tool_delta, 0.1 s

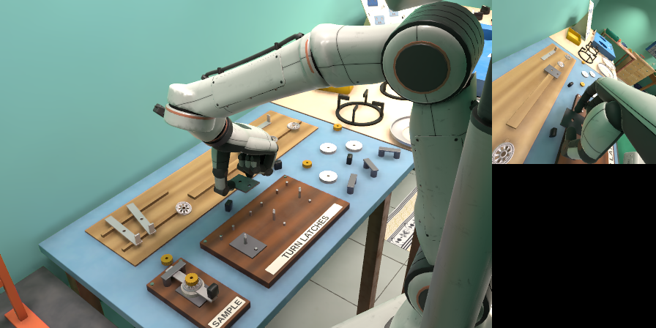R -38 669 880, -1 100 1, 68 0 73, 22, tips 24 37 155, 24 97 157, 9 64 89, -14 61 80, -31 59 72. Base. Camera 736, -2 57 82, 100 4 0

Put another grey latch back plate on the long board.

R448501502500498502484t501508497i501492497m500500500r500500500l501500501
